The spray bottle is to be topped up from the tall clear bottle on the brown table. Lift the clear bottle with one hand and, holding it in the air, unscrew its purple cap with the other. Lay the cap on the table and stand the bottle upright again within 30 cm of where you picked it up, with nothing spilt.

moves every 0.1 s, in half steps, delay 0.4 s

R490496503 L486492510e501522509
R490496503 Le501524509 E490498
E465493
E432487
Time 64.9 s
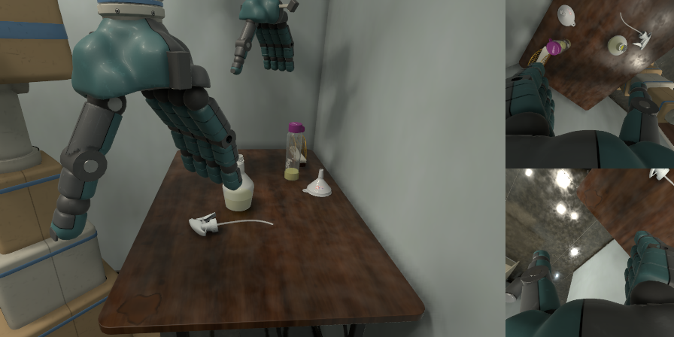C523 R473542329500600500567501574157t500404681i543593684m514593684r486593684l457593684e393479354 L508518479500600500434500425156t500597680i543407683m514407683r486407683l457407683e449430534

L488492507 E405481
E395479
L487494509 E406482
Le500504502 E436488
hold
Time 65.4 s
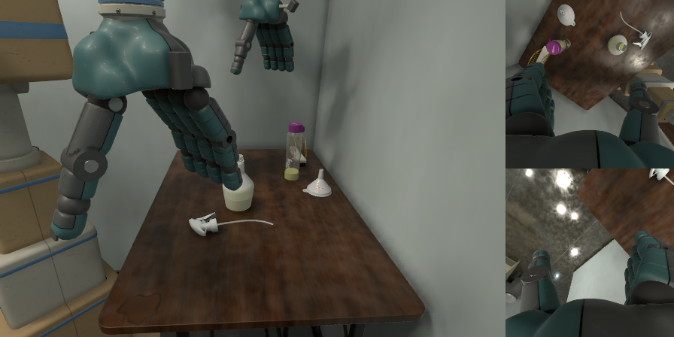C523 R473542329499600500567501575157t500404681i543593684m514593684r486593684l457593684e393479354 L508518479499600500434500425156t500597680i543407683m514407683r486407683l457407683e449431534

hold
hold
hold
hold
hold
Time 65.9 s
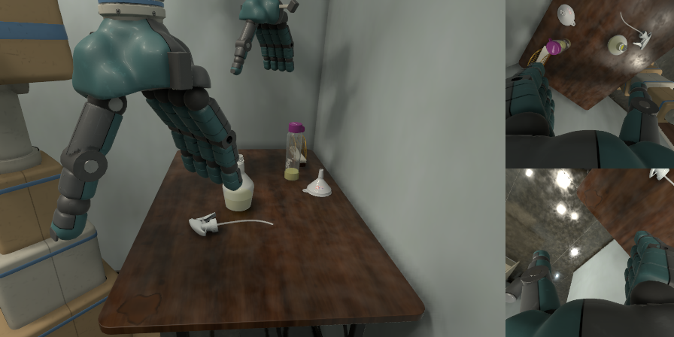C523 R473542329499600500567501575157t500404681i543593684m514593684r486593684l457593684e393479354 L508518479499600500434500425156t500597680i543407683m514407683r486407683l457407683e449431534

hold
L487494507
L491498504495500497500
L498508500491502496500e500518508
L504516493488502493500e502540516
L511526485483504490500e503556522
L518534481478504487500
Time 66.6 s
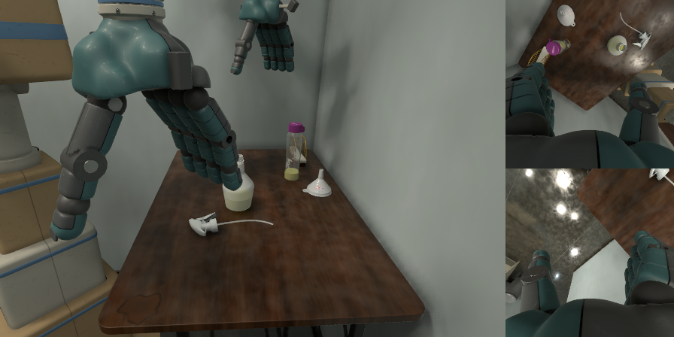C523 R473542329499600500567501575157t500404681i543593684m514593684r486593684l457593684e393479354 L508518478500600500434499425156t500597680i543407683m514407683r486407683l457407683e449432535

L525536475473504484500
L529540468471502480500
L532544463468502479500
L536546460465502476500
L539546458464500472500
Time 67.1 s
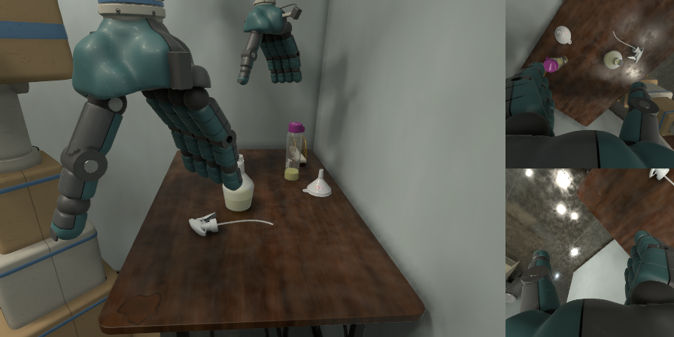C523 R473542329499600500567501575157t500404681i543593684m514593684r486593684l457593684e393479354 L514526473507599485431494428156t500597680i543407683m514407683r486407683l457407683e449437537

L539544458464498470500
L537542458463496468500
L534538463465494465500
L531534468467492465500
L526530473469488464500
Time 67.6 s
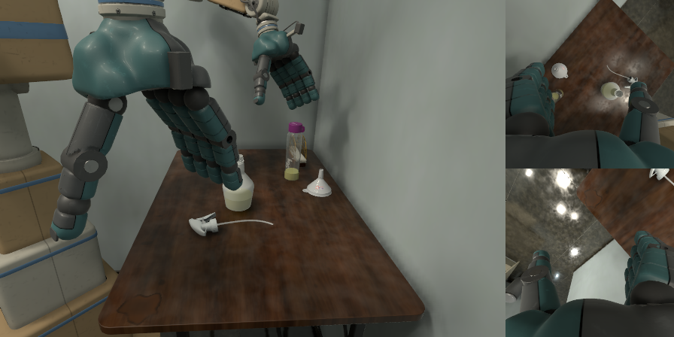C523 R473542329499600500567501575157t500404681i543593684m514593684r486593684l457593684e393479354 L526539462526586456428487432156t500597680i543407683m514407683r486407683l457407683e447458543

L519528477471486464500
L512526483473484463500
L505520488474482463500
L498516492477480464500
L491514496482480467500
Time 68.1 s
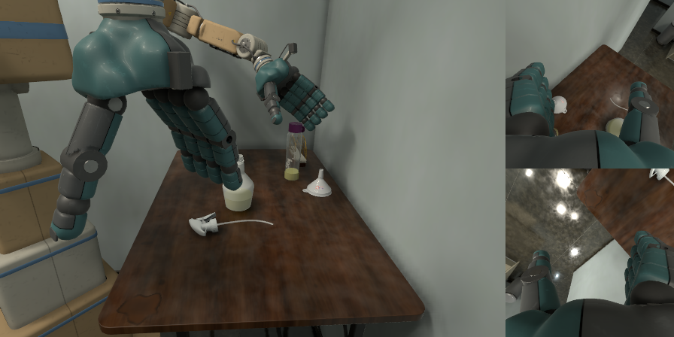C523 R473542329499600500567501575157t500404681i543593684m514593684r486593684l457593684e393479354 L536549452552558437428488431156t500597680i543407683m514407683r486407683l457407683e438487543

L485512497485480471500
L482510500486480475500
L478508501488480476500
L476506502491480480500
L476502502492484483500
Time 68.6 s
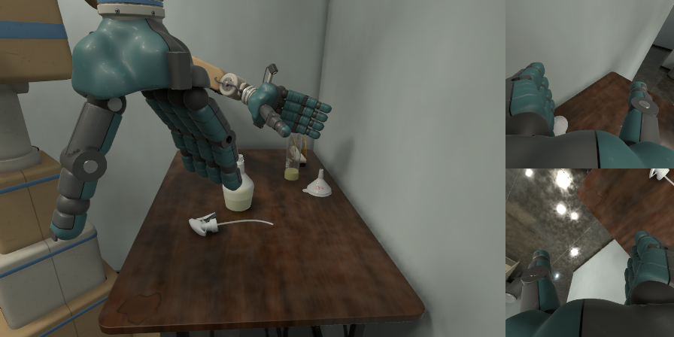C523 R473542329499600500567501575157t500404681i543593684m514593684r486593684l457593684e393479354 L537555450575524438437496422156t500597680i543407683m514407683r486407683l457407683e423512537

L478500503492486485500
L480500503495488487500
L482500502498490490500
L488498501499494494500
L492496500
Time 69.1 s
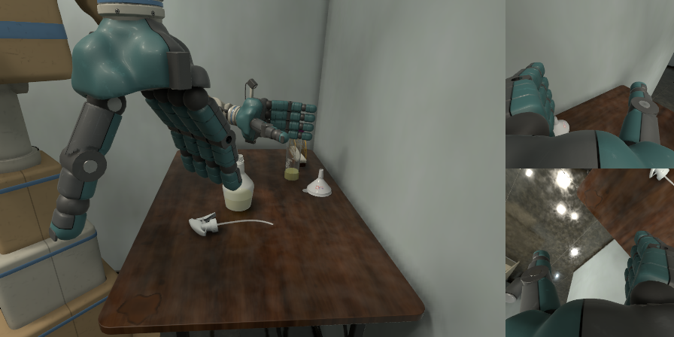C523 R473542329499600500567501575157t500404681i543593684m514593684r486593684l457593684e393478354 L532558452587503451451499413156t500597680i543407683m514407683r486407683l457407683e410526528

hold
hold
L498494500
hold
L496494501
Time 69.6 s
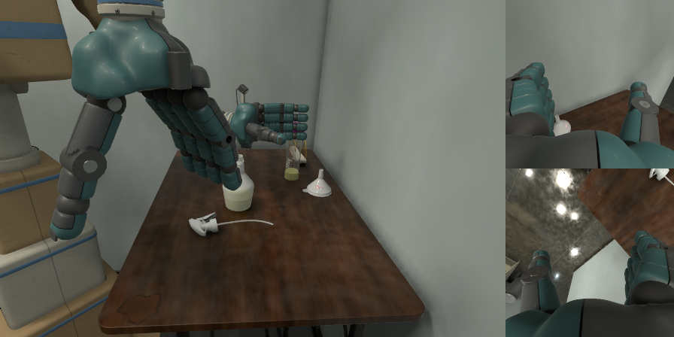C523 R473542329499600500567501575157t500404681i543593684m514593684r486593684l457593684e393478354 L530558452590497456456500410156t500597680i543407683m514407683r486407683l457407683e405531524

L494490499
hold
L496492499
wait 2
R497490503501508496500t500501500i500499500m500499500r500499500l500499500 L485500506498494499500t500499500i500501500m500501500r500501500l500501500
R505484503502518489500t500506500i500494500m500494500r500494500l500494500 L470508513496490499500t500493500i500507500m500507500r500507500l500507500
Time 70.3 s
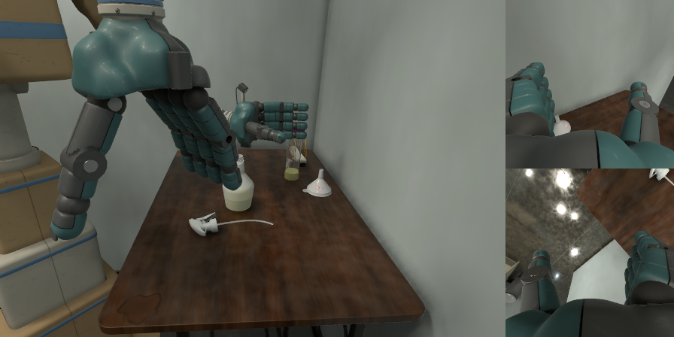C523 R473542329499600500567501575157t500404681i543593684m514593684r486593684l457593684e393478354 L529557452590497456456500410156t500597680i543407683m514407683r486407683l457407683e405530524

R515478504506530484500t500511500i500488500m500488500r500488500l500488500 L451518528493482504500t500488500i500512500m500512500r500512500l500512500
R526470504509540479500t500511500i500489500m500489500r500489500l500489500 L441524543489476507500t500488500i500512500m500512500r500512500l500512500
R532460505512546474500t500510499i500489499m500489499r500489499l500489499 L444534559492472510500t500490500i500511500m500511500r500511500l500511500
R532458506514550474500t500509499i500489500m500489500r500489500l500489500 L459542568495470512500t500490499i500511500m500511500r500511500l500511500
R531456507517550475500t500510499i500489500m500489500r500489500l500489500 L481548573501470512500t500490500i500511500m500511500r500511500l500511500
R530454505521550476500t500510499i500488500m500488500r500488500l500488500 L498556575505470513500t500490500i500510500m500510500r500510500l500510500
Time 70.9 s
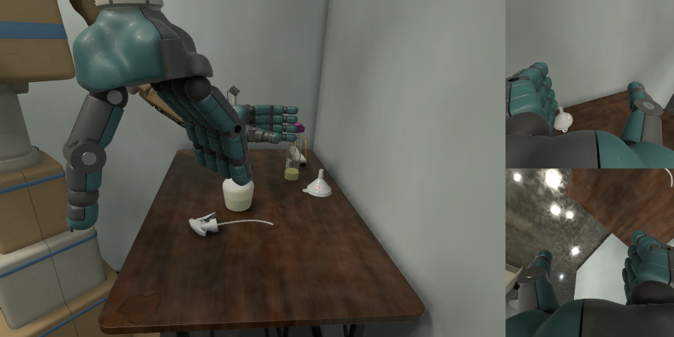C523 R477539330508600502578493562148t500411681i543585684m514585684r486585684l457585684e392481353 L522561457594497466466496406148t500589681i543415684m514415684r486415684l457415684e398532523

R526452504523548476500t500511500i500489500m500489500r500489500l500489500 L508560574510472516500t500490500i500504500m500504500r500504500l500504500
R522448505523546478500t500511500i500489500m500489500r500489500l500489500 L511560569511474518500t500497500i500504500m500504500r500504500l500504500
R516450506524540480500t500511500i500489500m500489500r500489500l500489500 L509554562511478518500t500497500
R510458506520532483500t500511500i500489500m500489500r500489500l500489500 L508544550508482517500t500501500i500499500m500499500r500499500l500499500
R503476503512518491500t500511500i500496500m500496500r500496500l500496500 L503524530t500495500i500501500m500501500r500501500l500501500
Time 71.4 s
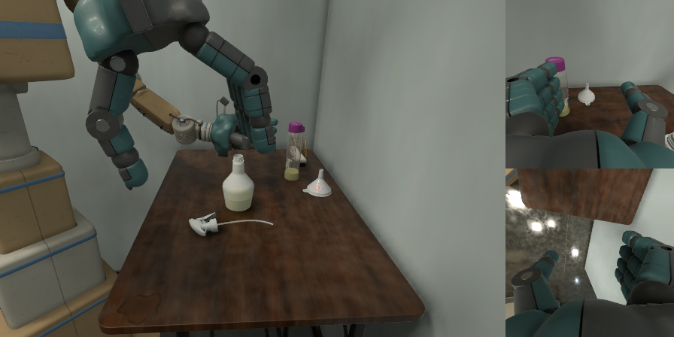C523 R487528331532594507593467518118t500425681i543568684m514568684r486568684l457568684e389486351 L516574476599508492493493401119t500575681i543431684m514431684r486431684l457431684e387534522

R499490502505506497500t500511500i500495500m500495500r500495500l500495500 Lt500500499
R496496501t500502500i500499500m500499500r500499500l500499500 Lt500499500i500501500m500501500r500501500l500501500
Rt500510500i500494500m500494500r500494500l500494500 Lt500491500i500505500m500505500r500505500l500505500
Rt500503500i500497500m500497500r500497500l500497500 Lt500499500i500500499m500500499r500500499l500500499
Rt500508500i500497500m500497500r500497500l500497500 Lt500492500i500503500m500503500r500503500l500503500
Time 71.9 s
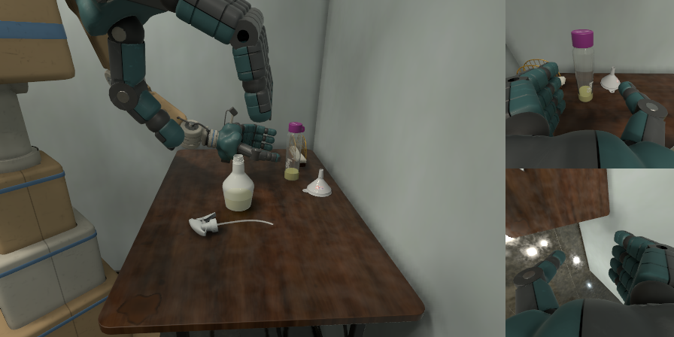C523 R491518332548587510587454485091t500439681i543555684m514555684r486555684l457555684e386491350 L518587489598520508508500400113t500571681i543432684m514432684r486432684l457432684e391534522

R494496499t500517498i500493499m500493499r500493499l500493499 Lt500502500i500499500m500499500r500499500l500499500
R492494500t500500499i500500499m500500499r500500499l500500499 L498498499i500499500m500499500r500499500l500499500
Rt500497500i500501500m500501500r500501500l500501500
hold
hold
